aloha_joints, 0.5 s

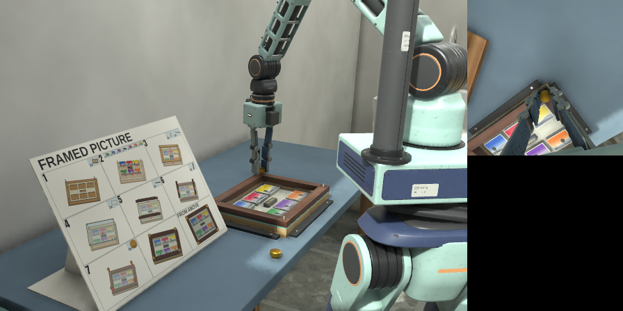R joints -36 44 -3 105 4 31 -1, 433 269 66, 1 0 -100, 52 -85 0, 22. Torso joints 415. Base. Camera -940 536 516, 95 -13 -29, -13 -99 2
[-0.635, 0.760, -0.058, 1.839, 0.076, 0.539, -0.020, 0.16, 0.415, 0.000, 0.000, 0.000]

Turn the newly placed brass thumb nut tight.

[-0.831, 0.795, -0.312, 1.838, 0.408, 0.577, 0.812, 0.08, 0.415, 0.000, 0.000, 0.000]
